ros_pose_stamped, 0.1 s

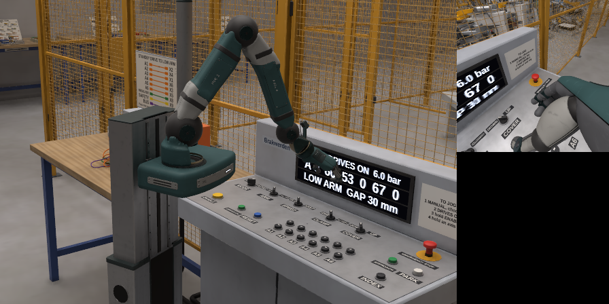R 378 389 1155, -13 65 -75, 98 -2 -19, 56, tips 17 11 124, 18 94 127, 4 71 119. Base. Camera 1148 -1521 1824, -50 82 -28, 85 52 2
pose: {position: {x: 0.3783, y: 0.3894, z: 1.1553}, orientation: {x: -0.689, y: -0.632, z: -0.184, w: 0.305}}
gripper: {position: 0.0563}
thumb: {thumb_x: 0.0165, thumb_y: 0.0112, thumb_z: 0.1243}
index: {index_x: 0.0180, index_y: 0.0940, index_z: 0.1271}
middle: {middle_x: 0.0041, middle_y: 0.0711, middle_z: 0.1192}
base: {forward: 0.0000, left: 0.0000, turn_left: 0.000}

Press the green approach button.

pose: {position: {x: 0.3783, y: 0.3894, z: 1.1553}, orientation: {x: -0.689, y: -0.631, z: -0.184, w: 0.304}}
gripper: {position: 0.0960}
thumb: {thumb_x: 0.0152, thumb_y: -0.0111, thumb_z: 0.1234}
index: {index_x: 0.0215, index_y: 0.1060, index_z: 0.1240}
middle: {middle_x: 0.0042, middle_y: 0.1048, middle_z: 0.1253}
base: {forward: 0.0001, left: 0.0000, turn_left: 0.000}
